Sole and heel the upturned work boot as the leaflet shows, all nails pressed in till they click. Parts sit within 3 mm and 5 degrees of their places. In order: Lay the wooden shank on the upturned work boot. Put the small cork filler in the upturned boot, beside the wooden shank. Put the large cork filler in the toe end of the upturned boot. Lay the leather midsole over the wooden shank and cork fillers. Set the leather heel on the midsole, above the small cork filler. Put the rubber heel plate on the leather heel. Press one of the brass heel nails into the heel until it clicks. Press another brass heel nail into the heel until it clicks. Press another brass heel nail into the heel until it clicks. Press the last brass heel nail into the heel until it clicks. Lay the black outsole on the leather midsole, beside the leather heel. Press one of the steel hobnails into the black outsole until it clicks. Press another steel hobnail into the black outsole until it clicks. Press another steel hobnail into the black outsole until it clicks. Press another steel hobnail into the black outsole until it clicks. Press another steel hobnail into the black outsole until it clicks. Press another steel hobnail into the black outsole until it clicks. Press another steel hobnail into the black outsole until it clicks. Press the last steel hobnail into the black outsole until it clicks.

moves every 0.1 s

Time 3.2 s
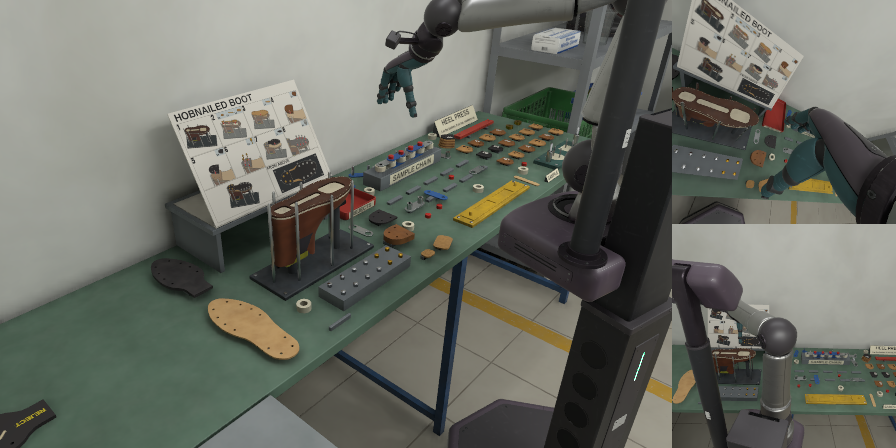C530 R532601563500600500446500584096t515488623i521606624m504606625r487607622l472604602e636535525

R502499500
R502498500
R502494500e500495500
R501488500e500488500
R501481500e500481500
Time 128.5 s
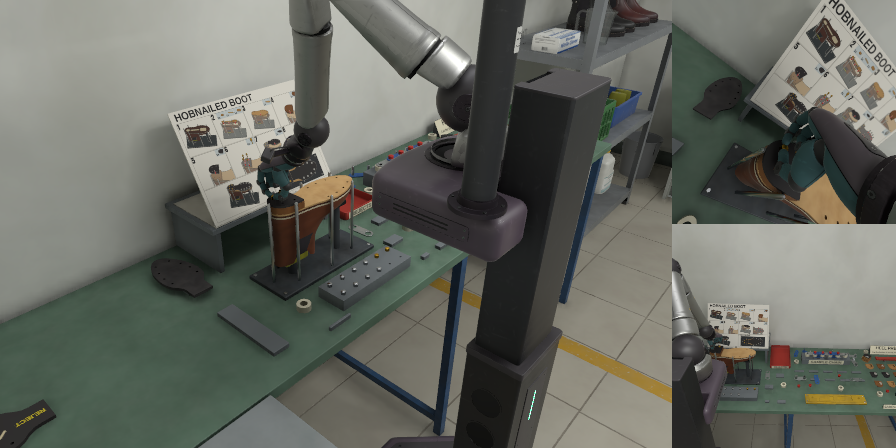C530 R460655550497600502426496567001t517535606i519557608m507544563r490543556l478542551e489522506

R501499500t501507496i501493496
R501496500t500499500i500501500
R502486500t500496501i500503500
R505476500t500494501i500505500
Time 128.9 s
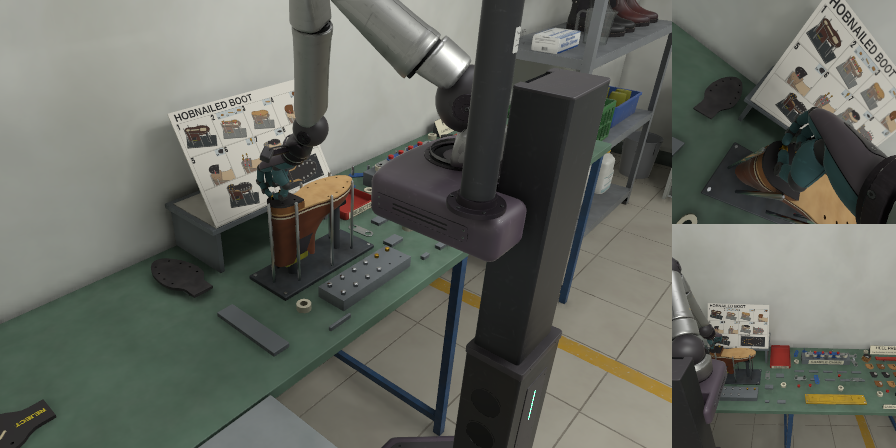C530 R459654550498600502426497567003t517533606i519558608m507544563r490543556l478542551e490520506

R515476501t500495500i499507500m500499505r500498503l500498503
R528484502t501499499m500499507r500499503l500499503
R544497505i500502500m500499507r500498506l500499504e510494514
R556507505m499500505r500499505l500500503e505503522
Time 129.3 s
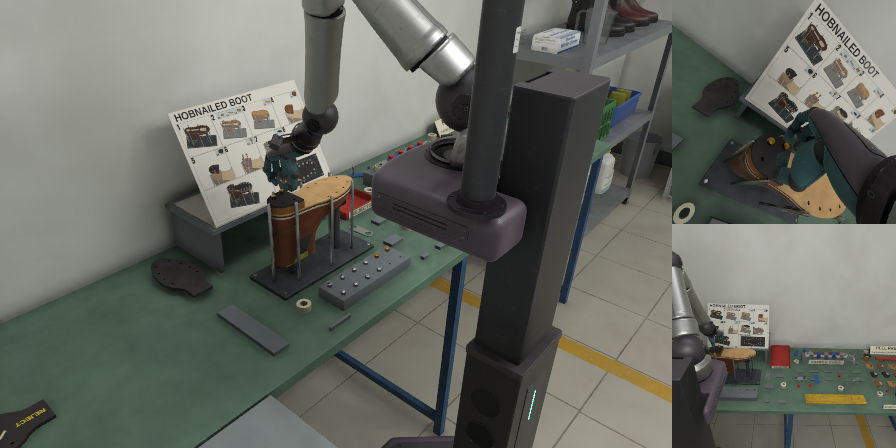C530 R467648551498600502426497567009t517529606i518564608m507543570r490541560l478541555e496514507

R563513506m499500504r500500504l500500503
R566515506i499500499r500500502
R567516506r500500502
R567517506l500500501
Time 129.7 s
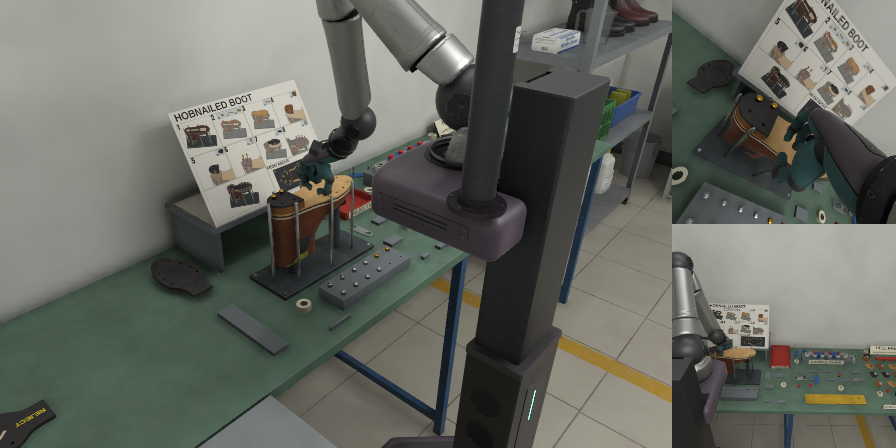C530 R487653553498600503426496567009t518530606i518564608m506543574r490541565l478541558e497518518

R565521507l501498502
R562526510
R557534513r500499501l501499501
R551540516e505561555
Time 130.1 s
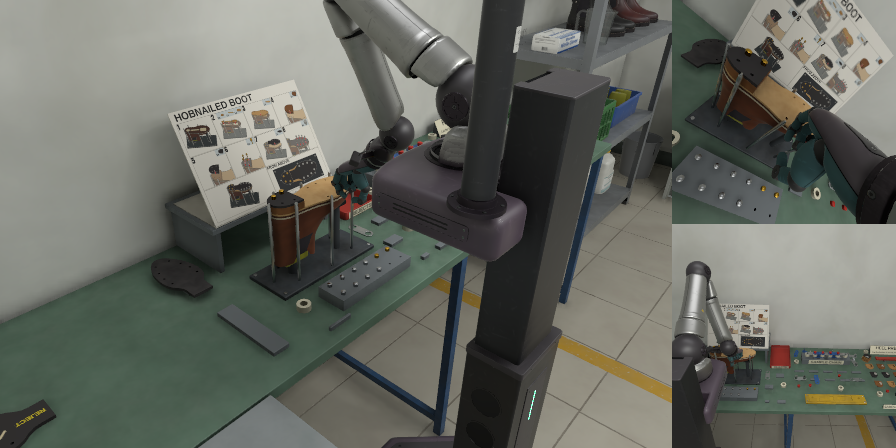C530 R508661557498600502426497567009t518530606i518564607m506543574r490540566l479539560e498531535

R544547519e507566551
R537552521e510568545
R532555523e514567539
R530556523
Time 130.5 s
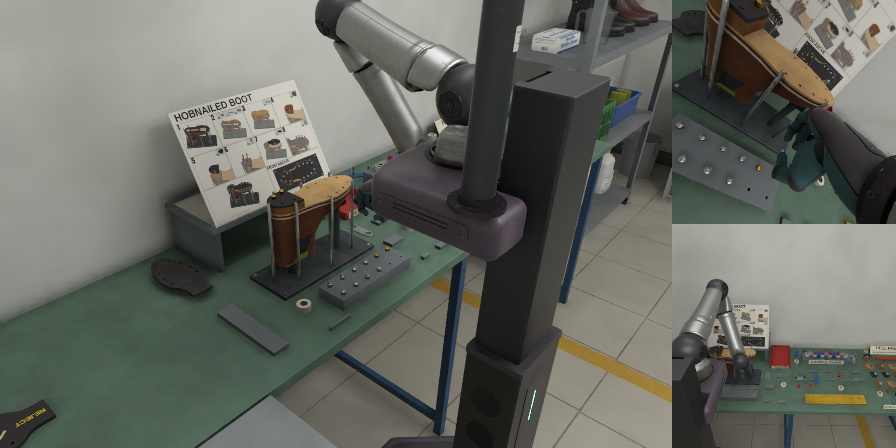C530 R521678564497600502426497567009t518530606i518564607m506543574r490540566l479539560e500553551

R528555523
R526552522
R522543518
R516531513
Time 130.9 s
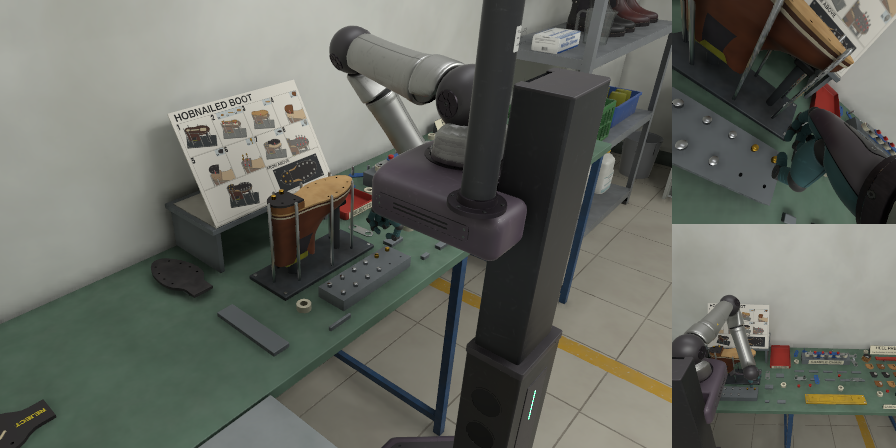C530 R529695572497600502426497567009t518530606i518564607m506543574r490540566l479539560e507571560

R509518506
R505508502
hold
hold
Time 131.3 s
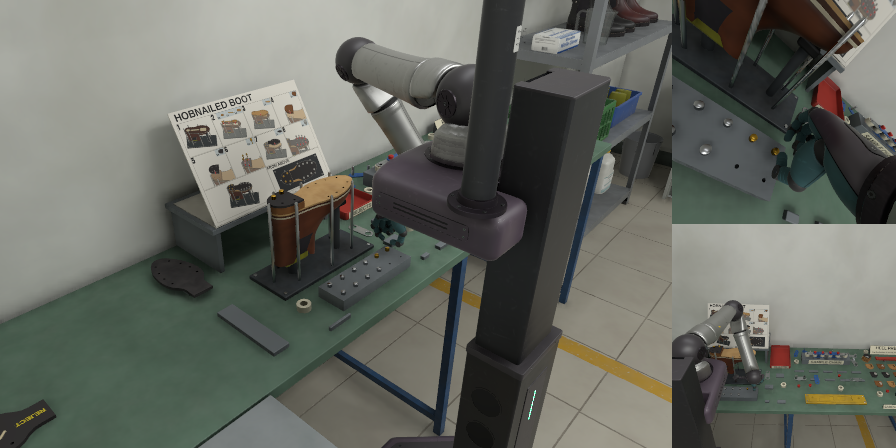C530 R532700573497600502426497567009t518530606i518564607m506543574r490540566l479539560e510576562

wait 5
R499499499
hold
hold
hold
hold
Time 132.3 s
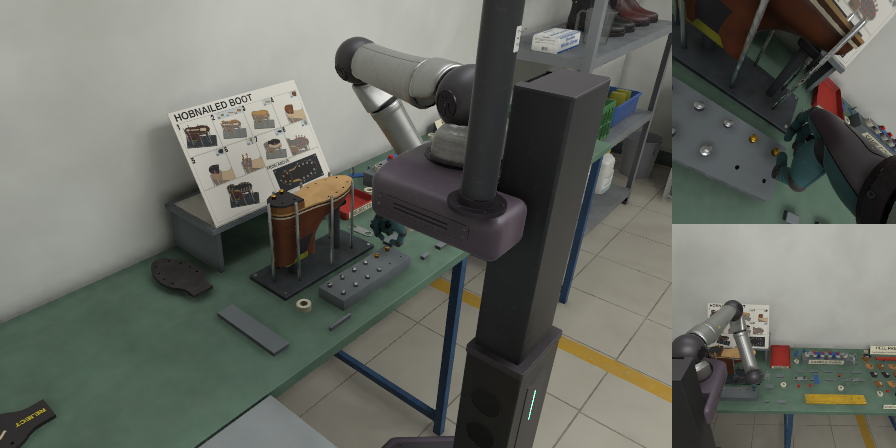C530 R531700573498600502426497567009t518530606i518564607m506543574r490540566l479539560e509576562

R500506499
R500512499
R500515499
R501513500t500505500i501495500
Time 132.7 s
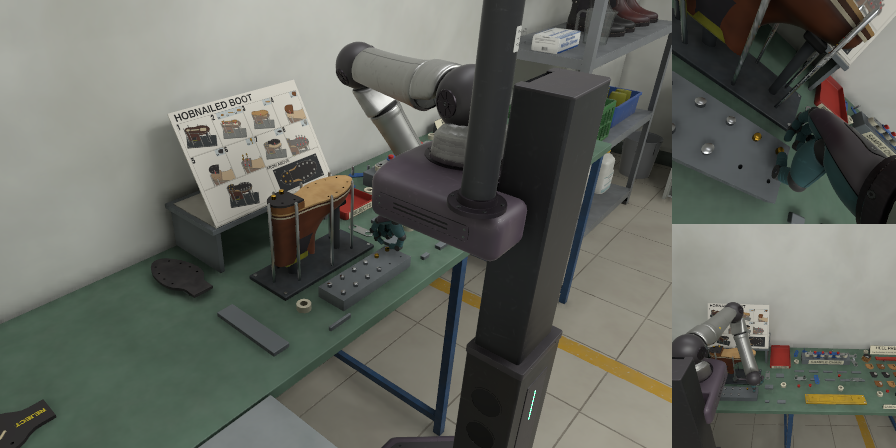C530 R531704573497600502426497567009t518530606i518564607m506543574r490540566l479539560e510578562

R501509500
R501506500
Ri500495500
Rt500496500
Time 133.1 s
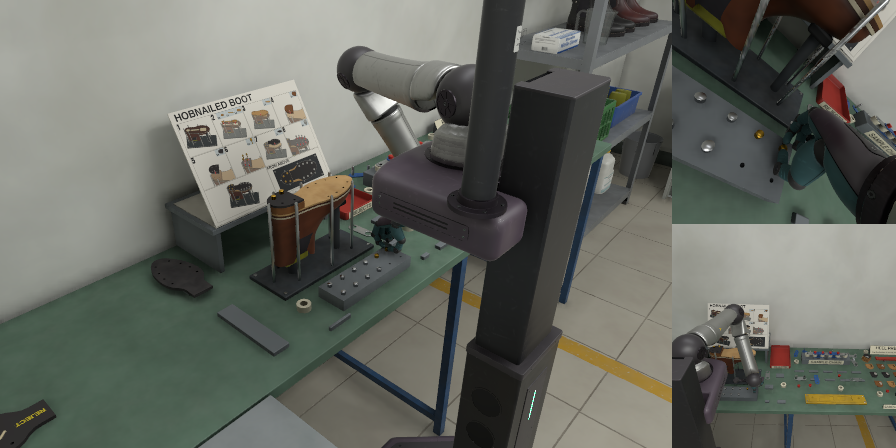C530 R531706573497600502426497567001t517534606i518558608m506543574r490540566l479539560e510581562

Ri500495500
Rt501500500i500499499
Rt500503500i500499499m500500498r500501498l500500498
Rm500500497r500500497
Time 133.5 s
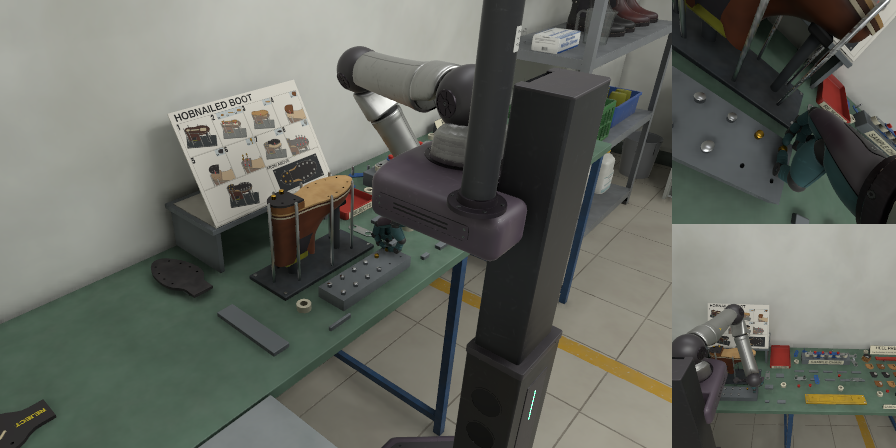C530 R531706573497600502426497567002t518533606i519556607m506543573r490540565l479539558e510581562

Rt500502499i500498499r500500497l500500497
R500497499t500502499m500500497r500500497
R500486499l500501498e495491497
R500472499m500501498r500501498
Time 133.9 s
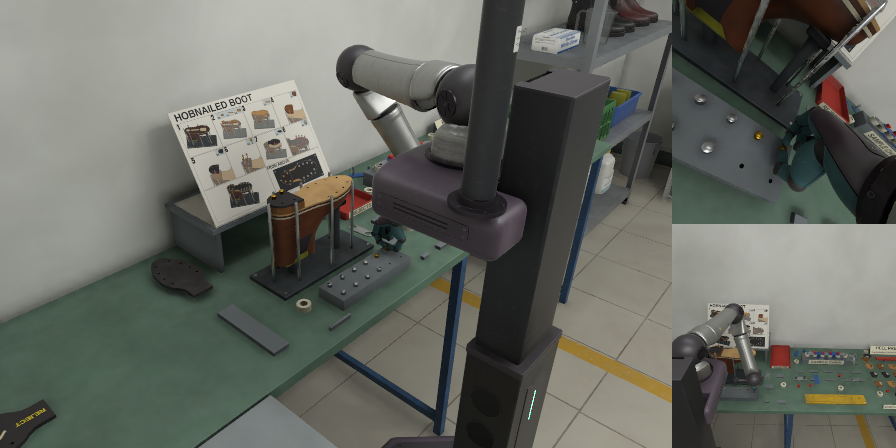C530 R531704573498600502426497567001t518534606i518557608m506543569r490540562l479540556e510580562

R501455500
R500443499
R495437495500501500500
R488436490500503500500e486436478
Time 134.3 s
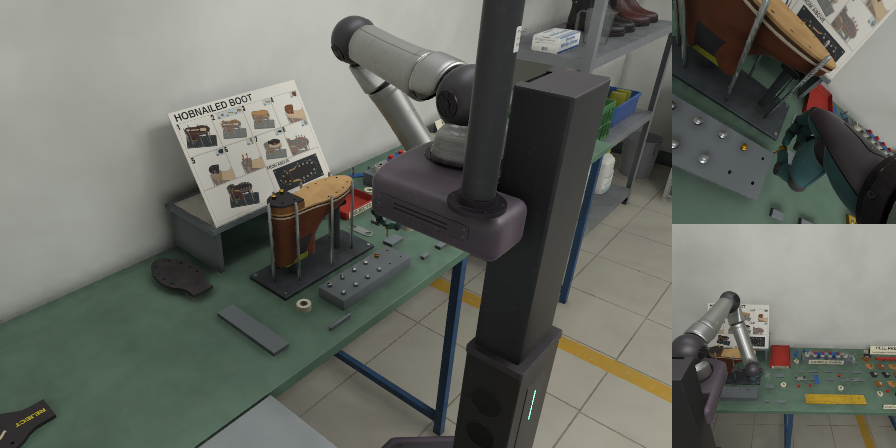C530 R530685573498600502426497567002t518534606i518557608m506544568r490541561l479540555e507564560

R476442481500506500500
R467448475500508500500i501497499l500500499
R462452470500509500500t500502499m500500499r499501499
R460453469500509500500t500503499i501496498m500500498r499501498
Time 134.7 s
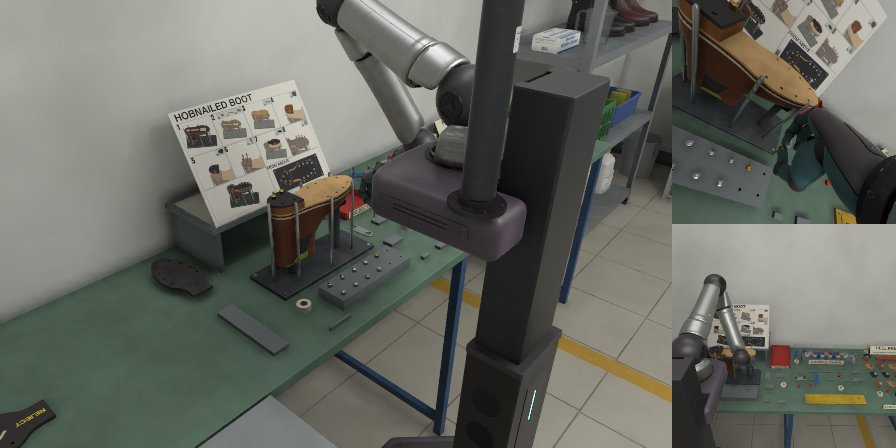C530 R519668565498600503432496574001t518534606i519557608m506544568r490541560l478540554e501543548

R459453469500509500500t500504499i500495498m500500498l500501499
R459454469500509500500m500500498r500501498l500501498
R459454469500510501500m500500498e500438425
R459455469500510501500t501504498e507441421
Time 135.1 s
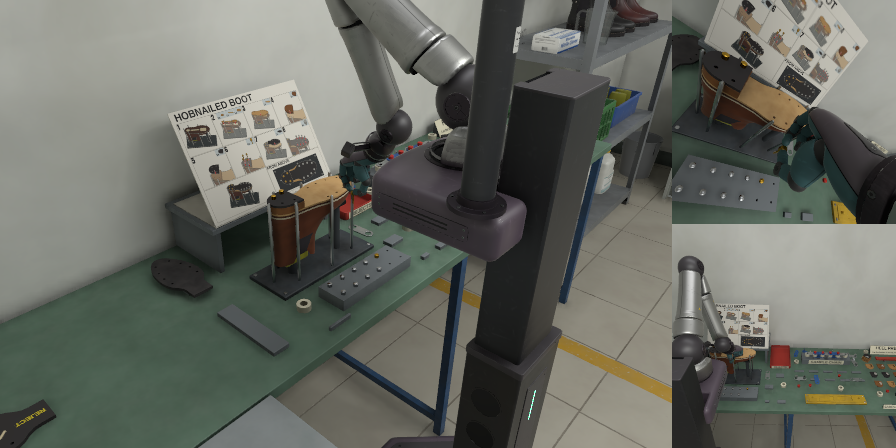C530 R506652555498600504441496581001t517534607i518556608m506544565r490542558l478541553e498522526

R456459471500510500500e512448419
R451465473499510500500e514459420
R444477479499510500500t500504498
R438489484499509500500t500503498i501497498m500500501l501500501
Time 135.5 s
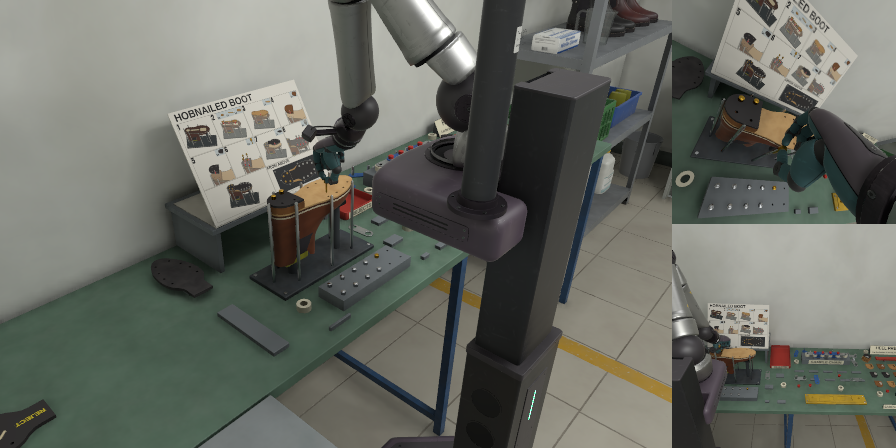C530 R489642546499600503451496587001t518534607i518556608m506544565r490542558l478541553e502508500

R437502491500509500500m500500502r500499501
R439511496500509501500t500503499r500499502l501499502
R450514500500508501500m500500502
R464512501
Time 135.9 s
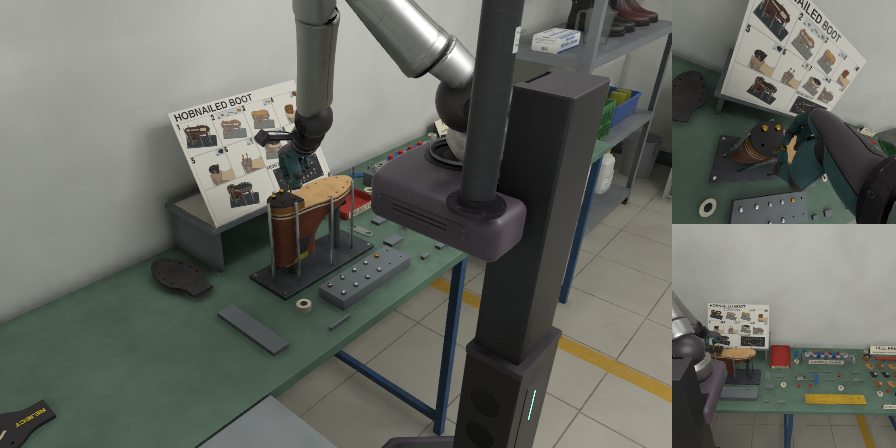C530 R470645544499600503459497591001t518534607i519556608m506544567r490542560l479540554e494514483

R481507501500503500500
R493503501
hold
hold
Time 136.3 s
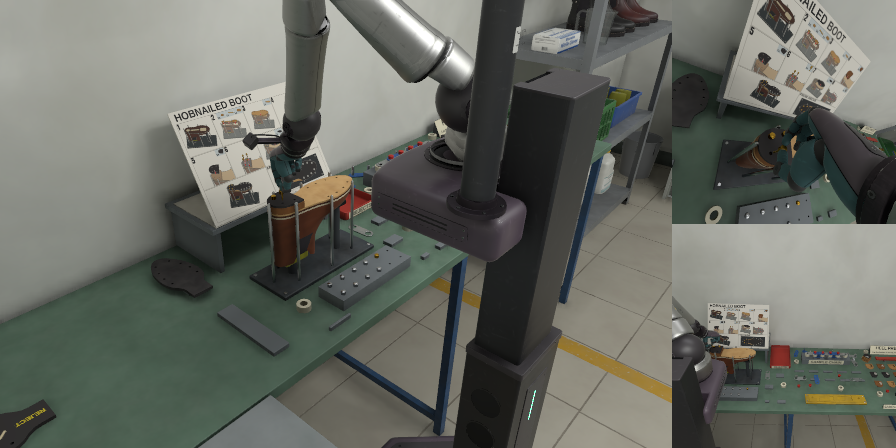C530 R466646545499600503461497592001t518534607i519556608m506544568r490542560l479540555e491518479

hold
hold
hold
R503499501
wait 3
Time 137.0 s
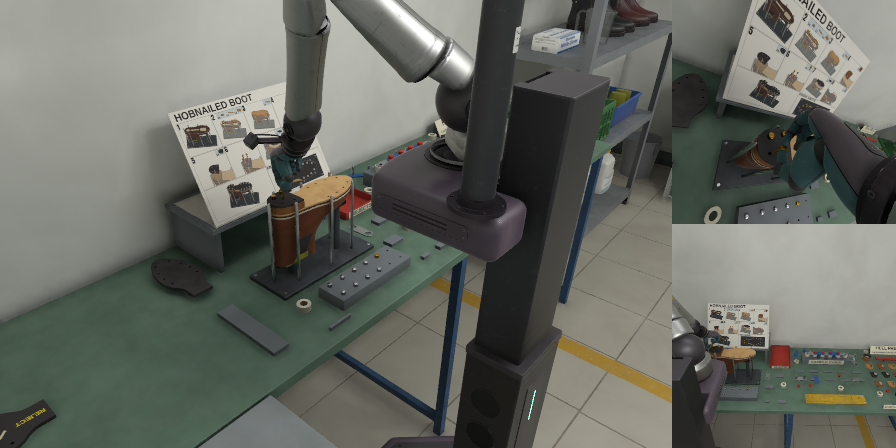C530 R466646545499600503461497592001t518534607i519556608m506544568r490542560l479540555e491518479

hold
R501502499
R501504498
R501506498
R502506499
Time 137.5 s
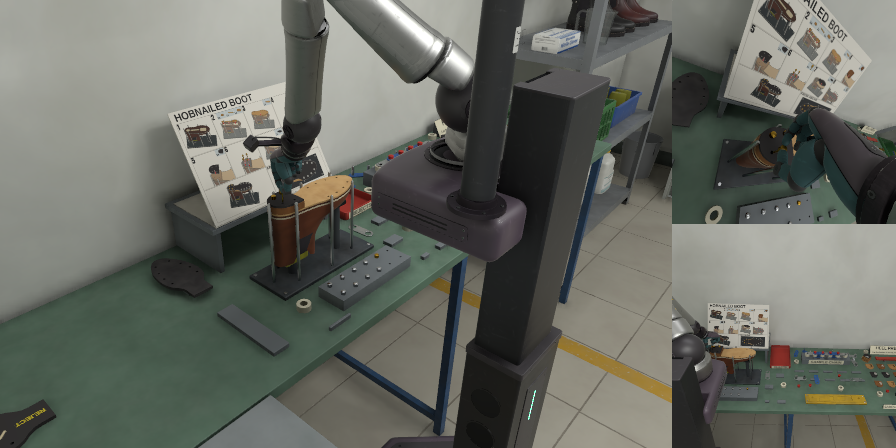C530 R466648544499600503461497592001t518534607i519556608m506544568r490542560l479540555e490519479

R502507500
R502508501
R501509501
R501509501
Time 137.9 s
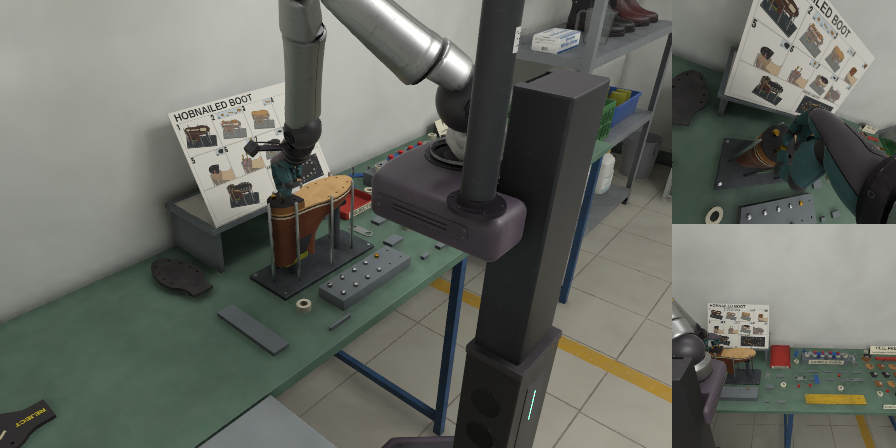C530 R466650545499600503461497592001t518534607i519556608m506544568r490542560l479540555e488521480

hold
hold
R501502500
Rt501503499
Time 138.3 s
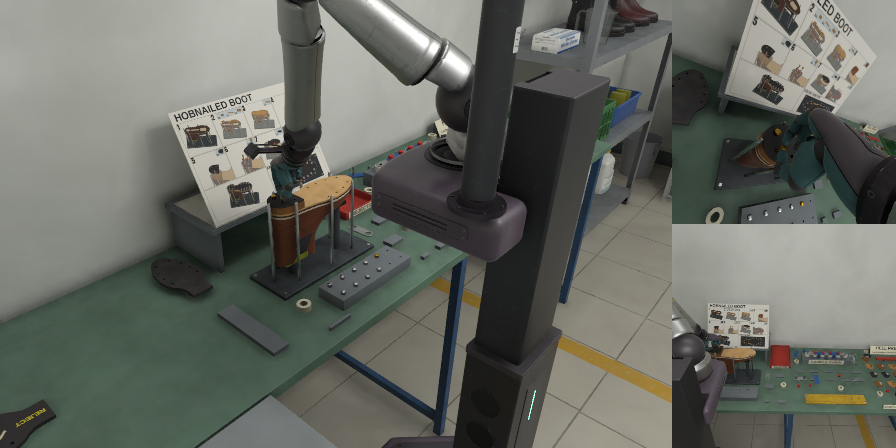C530 R466652545499600503461497592001t518534607i519556608m506544568r490542560l479540555e488522481

Rt501504498m500500499r500500499l500500499
Ri500496498l500501499
Rt502510495i502490495
Rt503519489i504483488
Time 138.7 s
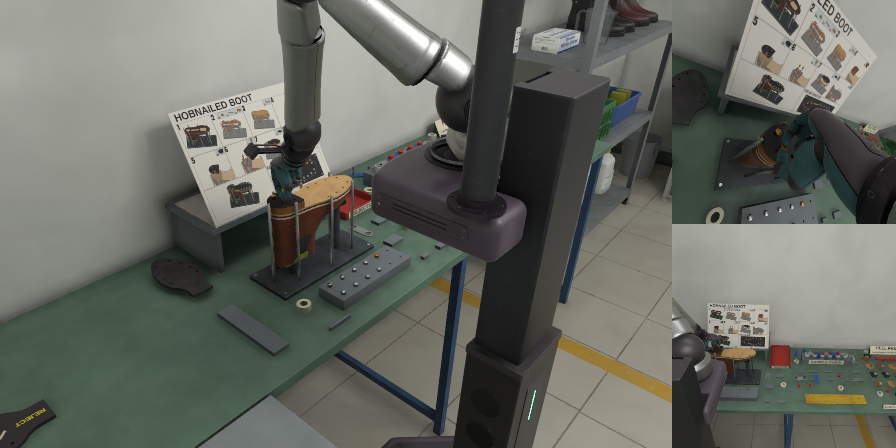C530 R466652545499600503461497592001t518534606i520556608m506544567r490542559l478541554e487522481

R502501500t503523486i504479485m500500499r500501499l500500499
R502503500t503524485i503479484m500501498r500501498
R502505500t504524484i505478484m500501498r500501498l500501498
R502507500t504525483i505478483m500501498
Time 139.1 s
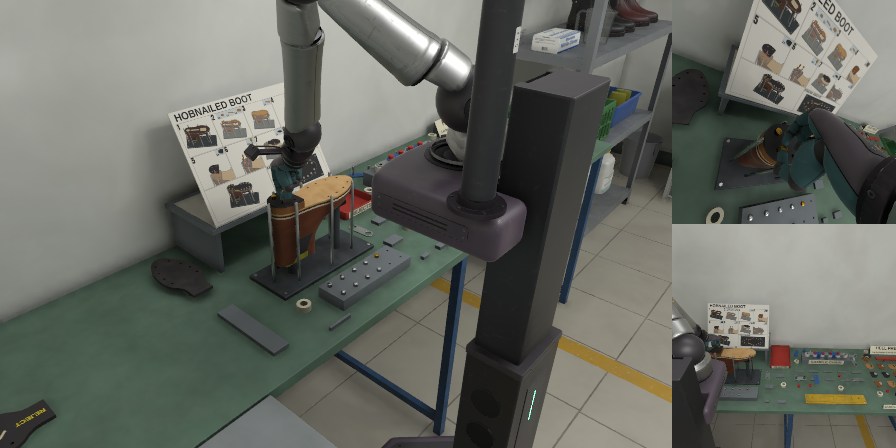C530 R466652545499600503461497592002t518534607i519556608m506545565r490543557l478541552e487522481

R502508499r500500499
R503510499t504526482i505477482
R503512499m500500499
R503514499
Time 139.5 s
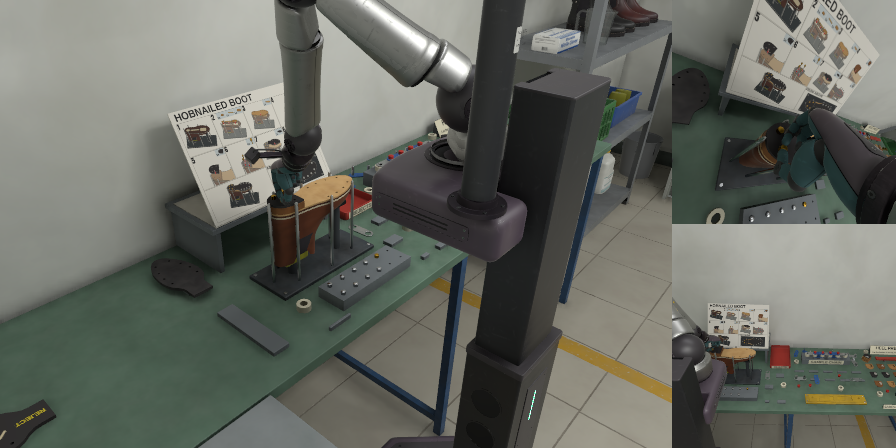C530 R466654545498600503461496592002t518534607i519557608m506545563r490543557l478542551e486524482

R503512499
hold
R504508498
hold
hold
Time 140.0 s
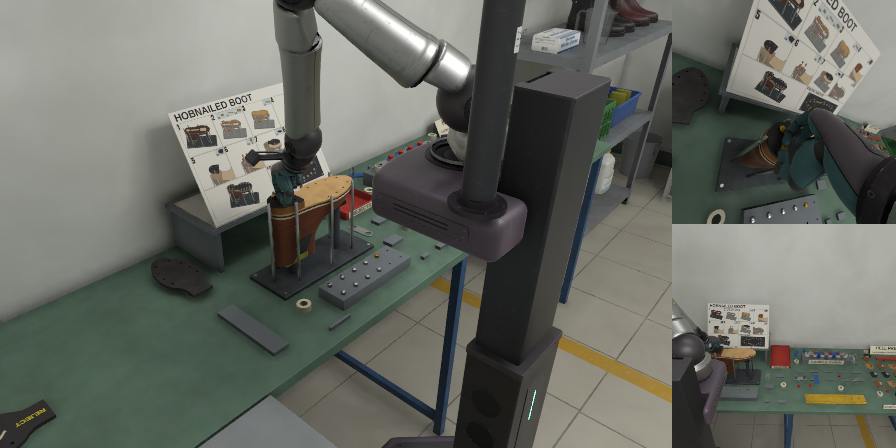C530 R466655545498600504461496592001t517535606i519557608m506545563r490543557l478542551e485525483

R503504499
R502501500t503520488i504481487r500501499
R502499500t501507496i501493496r500500499
R502496500t500499500i500501500r500499500
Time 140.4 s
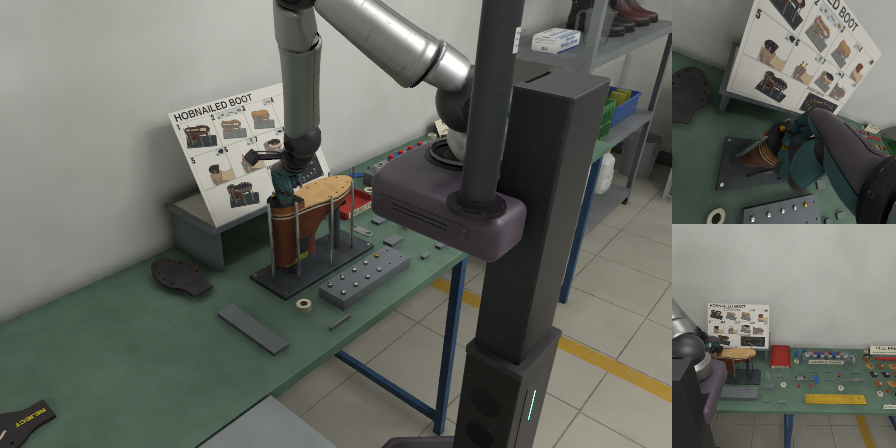C530 R466655545499600503461497592002t517534606i519557608m506545563r490543556l478542551e485525483

R503486500t500496501i500503500r500500501
R506476501t500494501i500505500
R516477502500496500500t500496500i499507500m500499505r500499504l501498502
R529486503500491500500t500499499i499504500m500500506r500499504l500499502
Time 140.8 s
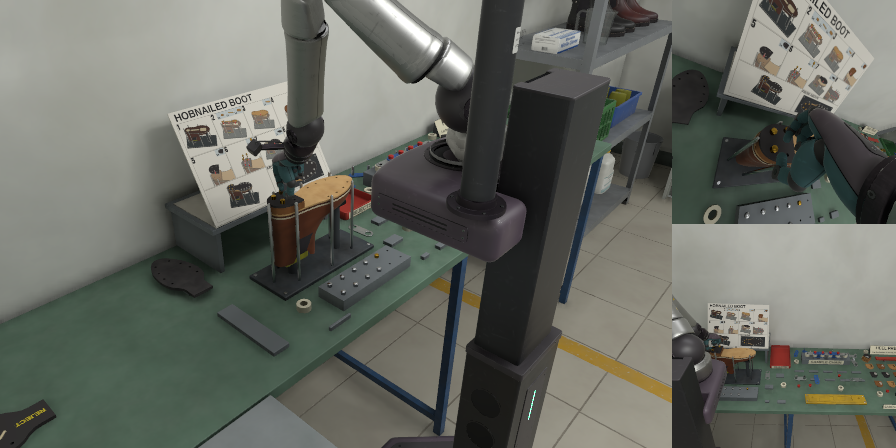C530 R469649545499600503459497591009t517529607i518563608m506544566r490542559l478541553e489520482

R545500505500484500500m500500506r500500504l500498505
R554509505500480501500m500500505r499500504l500500504e512495571
R560515504500477501500m500499505r500500502l500500502
R561517502499476501500m500500502r500500502l500500502
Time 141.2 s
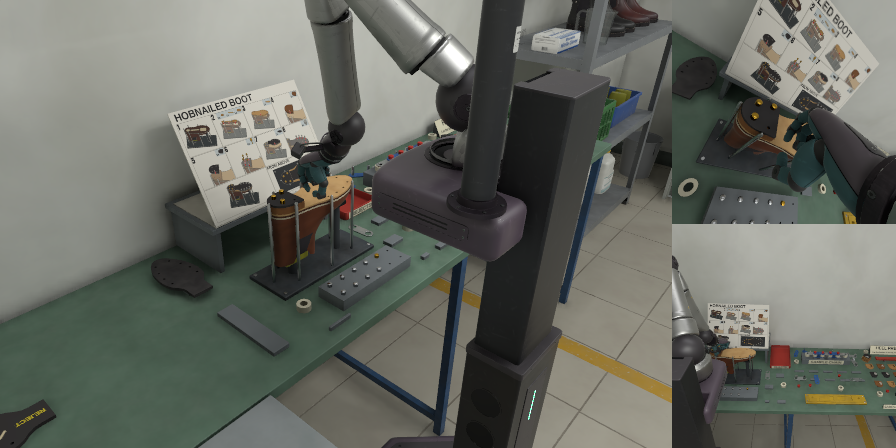C530 R486652548499600504440496580009t517530606i518564608m506544573r490542563l478540557e493516503

R561520502499475500500m500500502r500500502
R559524504499476501500
R556531507499481501500r500499501l501500501
R551538511499487501500r500499501l501500501
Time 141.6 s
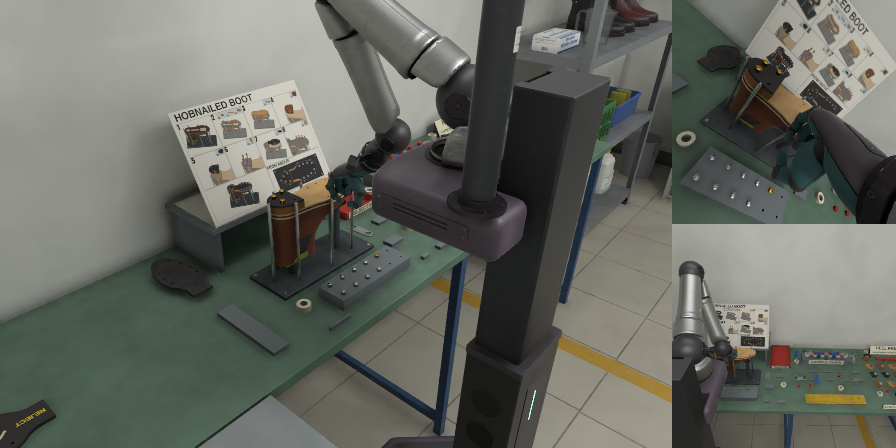C530 R505660550497600503422496562009t517530606i518564608m506544574r490541565l478540558e494528527

R544547516
R537554520499500500500r500499501
R530559522500504500500l500499501e507573542
R525561523500506500500e510570534
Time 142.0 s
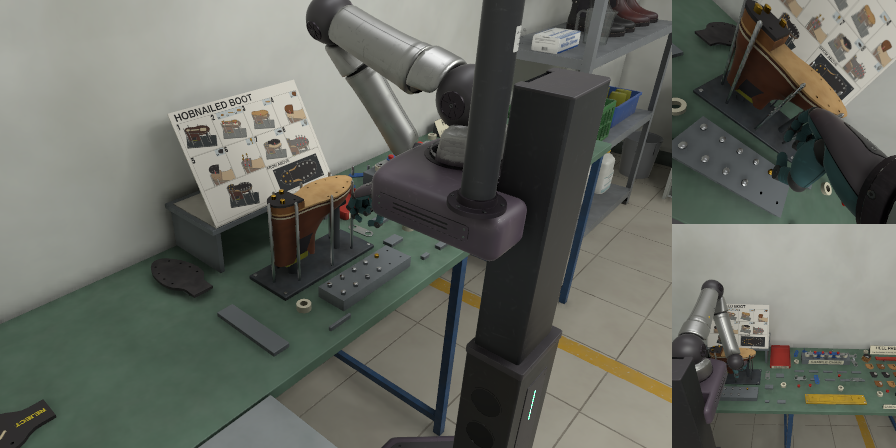C530 R516678556497600502421497561009t517530606i518564608m506544574r490540566l479539559e495551546

R523560523500506500500e511565527
R521557522500505500500
R518547518500504500500
R513535513501503500500
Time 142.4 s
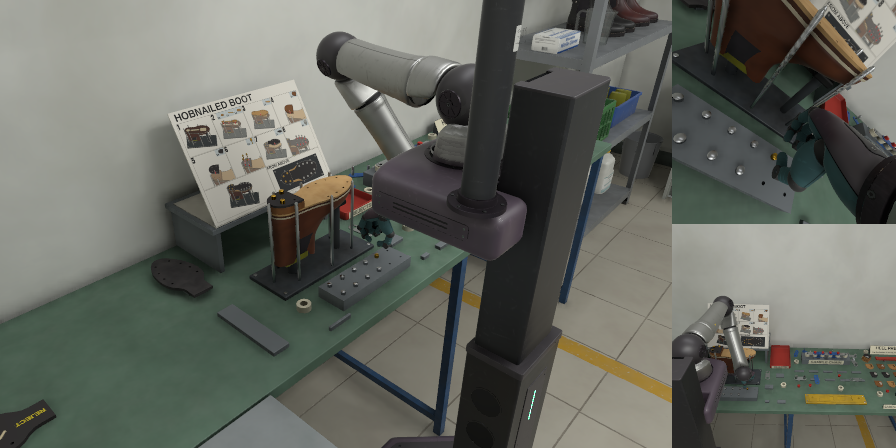C530 R523696564497600502425497566009t517530606i518564608m506544574r490540566l478539560e500571554

R508520508
hold
hold
hold
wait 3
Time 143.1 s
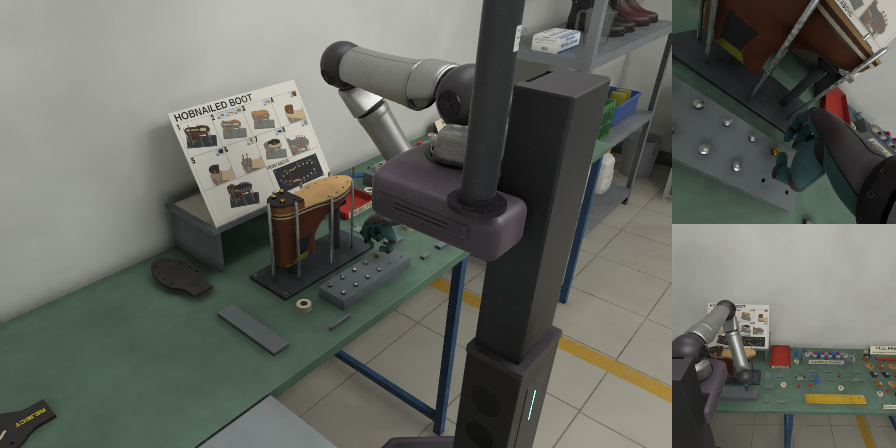C530 R524700565497600503425496567009t517530606i518564608m506544574r490540566l478539560e501577556

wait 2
R500500499
R499500498
hold
R500499499
hold
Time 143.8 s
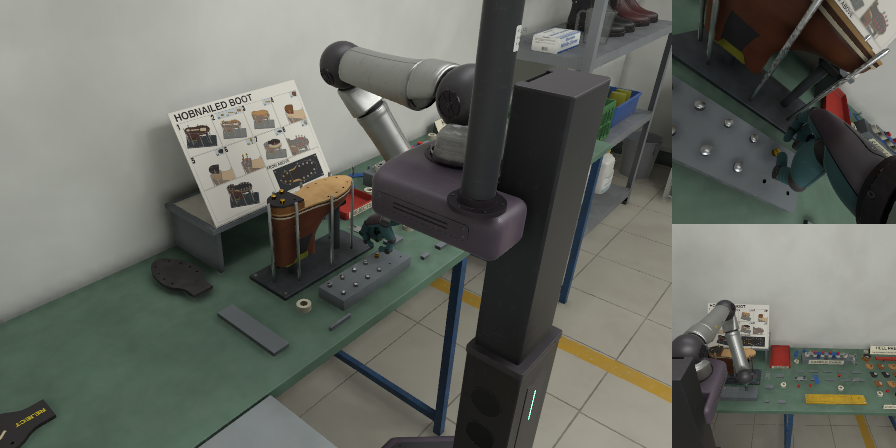C530 R523700565497600503425496566009t517530606i518564608m506544574r490540566l478539560e501576556

hold
R501506499
R501512499
R501515499
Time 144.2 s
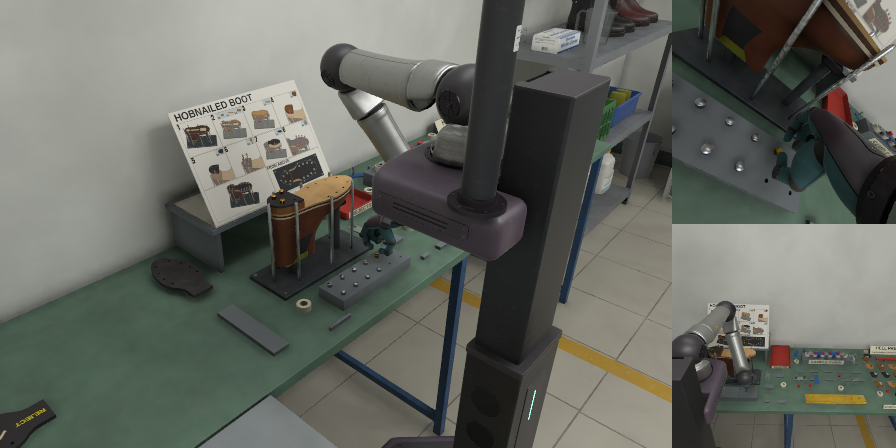C530 R524702565497600502425496566009t517530606i518564608m506544574r490540566l478539560e501578556

R501513500t500505500i500495500
R501509499
Ri501495500
Ri501495500
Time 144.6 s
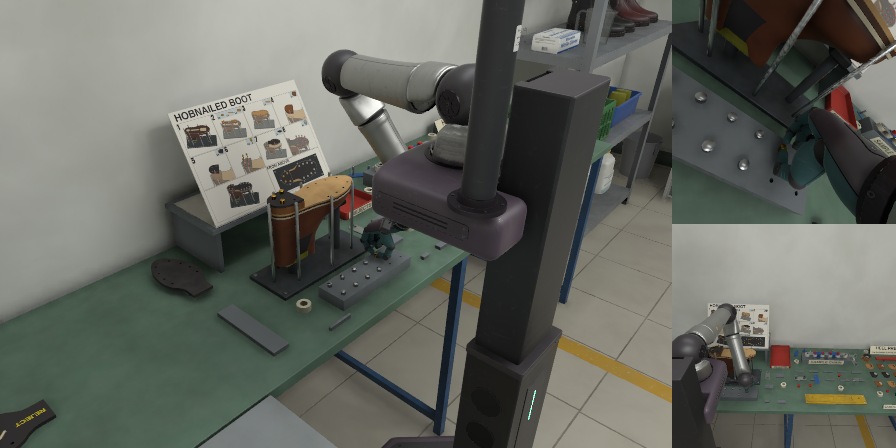C530 R524705565497600502425496567002t517534606i518559608m506544574r490540566l478539560e502581556

Rt500497500i501495499
Rt500497500i500499499
Rt501501499i500498498m500500499r500500499l501501499
Rt500503499i500497498m500500497r500500497l501500497
